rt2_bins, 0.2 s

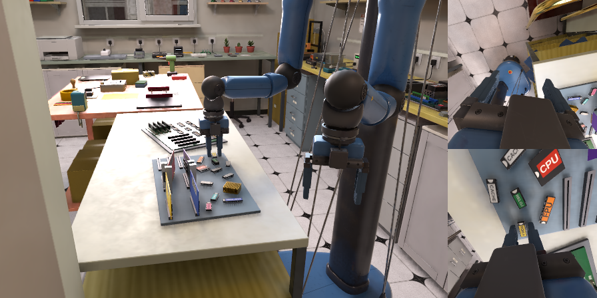R 411 -159 25, 0 0 -100, 97 -24 0, 25. L 354 365 114, 1 1 -100, 81 -59 0, 94. Base. Camera 827 879 477, -37 -85 -37, -92 40 0

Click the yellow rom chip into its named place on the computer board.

0 128 128 128 128 127 128 255 128 128 128 128 128 128 0 128 128 128
